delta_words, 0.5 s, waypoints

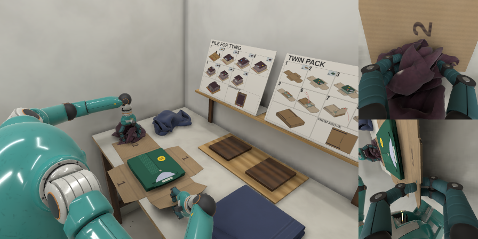R -25 714 658, -41 64 65, 35 77 -53, 0, tips 0 -10 129, 12 4 131, -12 4 131. L -292 734 1181, 6 100 -6, -84 2 -54, 69, tips 0 47 146, 12 -40 146, -12 -40 146. Base. Camera 757, 0 47 89, 100 1 0

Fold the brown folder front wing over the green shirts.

R right 0 tipaway 0 open 1t500516489i500486490m500486489 L right 1 down 2 away 1 tipaway 0 close 69t500455488i500540491m500540491
